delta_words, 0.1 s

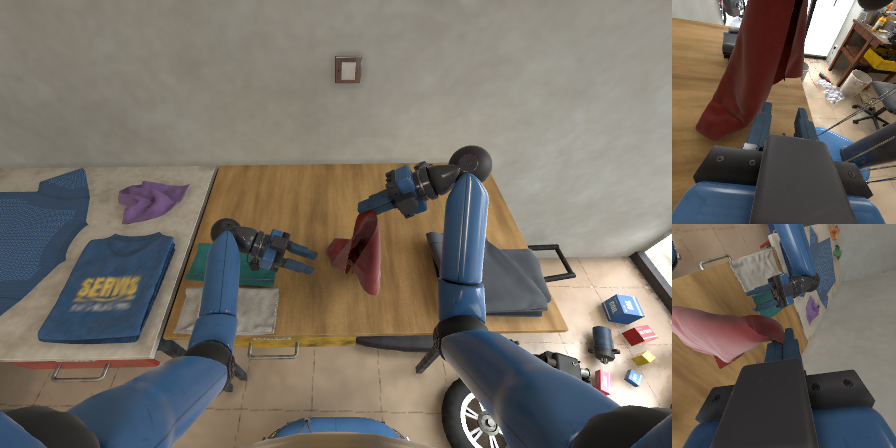R 64 498 435, -83 56 2, -55 -82 19, 5. L -67 684 411, 92 37 -15, -17 0 -99, 35. Base. Head 0 52. Camera 1650, 0 79 62, 100 0 0

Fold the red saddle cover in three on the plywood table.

R right 0 close 5 L right 0 B500500500 E499500
